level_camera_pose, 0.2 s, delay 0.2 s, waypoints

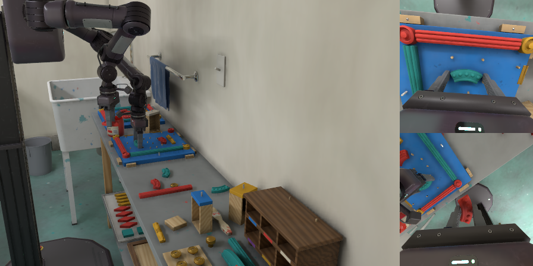R -365 535 1590, 0 100 0, -16 0 -99, 28. L -284 687 1754, -5 100 -2, -35 0 94, 80. Base. Camera 719, 0 34 94, 100 0 0
R409634648500600500484500401028 L429672688495600498465500594080 B500500500

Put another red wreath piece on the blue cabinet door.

R409634648500600500464500407000 L430662686495600498464500593080
